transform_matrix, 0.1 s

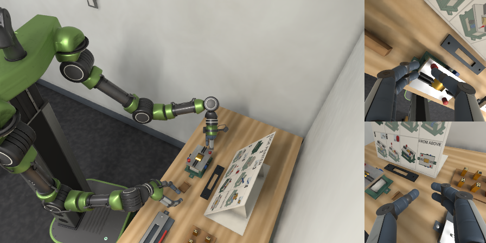R 598 -62 116, 78 24 -57, 29 -96 0, 24, tips 0 -21 146, 12 20 147, -12 20 147. L 686 264 96, 3 -10 -99, 26 -96 11, 23, tips 0 20 144, 12 -20 146, -12 -20 146. Base. Camera 744 -615 1229, -16 66 -74, 97 24 1
right matrix: 0.548 0.292 0.784 0.598 0.166 -0.956 0.240 -0.062 0.820 -0.002 -0.573 0.116; gripper: 0.024; thumb: 0.000 -0.021 0.146; index: 0.012 0.020 0.147; middle: -0.012 0.020 0.147
left matrix: 0.964 0.262 0.033 0.686 0.264 -0.959 -0.102 0.264 0.005 0.107 -0.994 0.096; gripper: 0.023; thumb: 0.000 0.020 0.144; index: 0.012 -0.020 0.146; middle: -0.012 -0.020 0.146
base: 0.000 0.000 0.000

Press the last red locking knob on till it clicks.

right matrix: 0.550 0.292 0.782 0.600 0.167 -0.956 0.239 -0.062 0.818 -0.001 -0.575 0.116
left matrix: 0.964 0.267 0.018 0.684 0.267 -0.960 -0.088 0.265 -0.007 0.090 -0.996 0.076; gripper: 0.024; thumb: 0.000 0.021 0.146; middle: -0.012 -0.019 0.146
